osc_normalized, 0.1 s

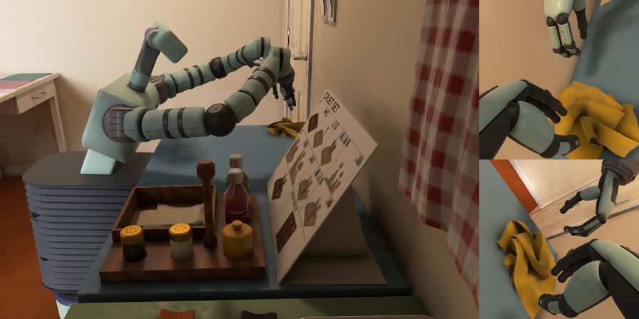R 690 -51 131, 29 -1 -96, 16 99 4, 28, tips 13 19 104, 18 59 105, 3 59 105. L 673 93 128, 0 -1 -100, -77 63 -1, 28, tips 13 -19 104, 18 -60 105, 3 -59 105. Base. Camera 503 -1421 482, 0 93 -37, 100 -1 -2

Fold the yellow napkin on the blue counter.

[0.099, 0.039, -0.040, -0.003, -0.034, 0.019, 0.31, 0.000, 0.000, 0.000, 0.000, 0.000, 0.000, 0.000, 0.000, 0.000, 0.048, 0.052, -0.061, -0.002, -0.006, 0.079, 0.31, 0.000, 0.000, 0.000, 0.000, 0.000, 0.000, 0.000, 0.000, 0.000, 0.000, 0.000, 0.000]
